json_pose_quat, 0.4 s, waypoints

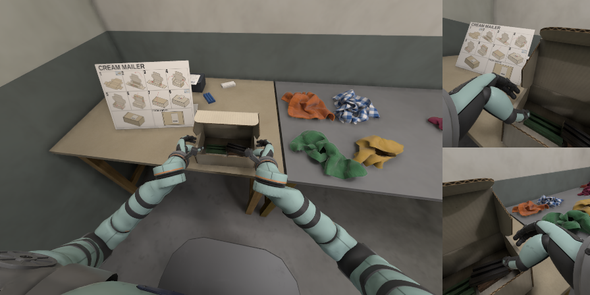R 505 -35 104, 59 56 -58, 71 -71 3, 38, tips 13 16 104, 18 69 104, 4 63 105. L 491 179 101, 65 -49 -58, -63 -77 -6, 37, tips 13 -16 104, 18 -66 105, 3 -63 105. Base. Head 10 44. Camera 154 15 551, 59 12 -80, 17 -98 -3
{"right": {"position": [0.505, -0.035, 0.104], "rotation": [0.164, -0.819, -0.345, -0.429], "gripper": 0.038, "thumb": [0.013, 0.016, 0.104], "index": [0.018, 0.069, 0.104], "middle": [0.004, 0.063, 0.105]}, "left": {"position": [0.491, 0.179, 0.101], "rotation": [0.129, 0.833, -0.310, 0.439], "gripper": 0.037, "thumb": [0.013, -0.016, 0.104], "index": [0.018, -0.066, 0.105], "middle": [0.003, -0.063, 0.105]}, "base": [0.000, 0.000, 0.000], "head": [0.174, 0.767]}

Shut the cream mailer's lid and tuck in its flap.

{"right": {"gripper": 0.037, "thumb": [0.013, 0.014, 0.104], "index": [0.018, 0.064, 0.105], "middle": [0.004, 0.064, 0.105]}, "left": {"gripper": 0.036, "thumb": [0.012, -0.015, 0.104], "index": [0.018, -0.064, 0.106], "middle": [0.003, -0.064, 0.106]}}
